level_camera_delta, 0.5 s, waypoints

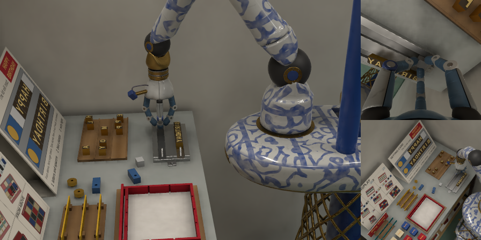R -74 808 1562, 0 100 -1, -6 1 100, 18, tips 0 -15 145, 15 9 146, -15 8 146. Base. Camera 851, -1 46 89, 100 2 0

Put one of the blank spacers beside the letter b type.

R500509500500500500485i499499499m501500500 B500500500
